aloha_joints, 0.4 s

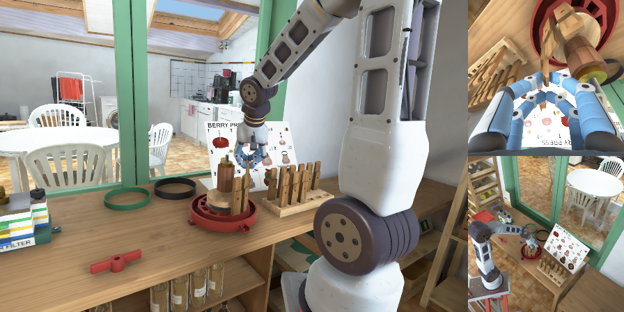R joints 58 -1 131 -24 30 -43, 467 -399 191, 3 -42 -91, 100 7 -1, 4, tips 19 -9 146, 18 10 146, -18 5 146, -18 -6 146. Torso joints 427. Camera 498 414 437, 2 -96 -28, -100 -4 7
[1.005, -0.013, 2.286, -0.426, 0.519, -0.744, 0.03, 0.019, -0.009, 0.146, 0.018, 0.010, 0.146, -0.018, 0.005, 0.146, -0.018, -0.006, 0.146, 0.427]

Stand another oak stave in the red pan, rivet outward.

[1.001, 0.012, 2.308, -0.464, 0.478, -0.697, 0.00, 0.019, 0.002, 0.140, 0.018, -0.007, 0.138, -0.018, -0.012, 0.137, -0.018, 0.010, 0.137, 0.427]
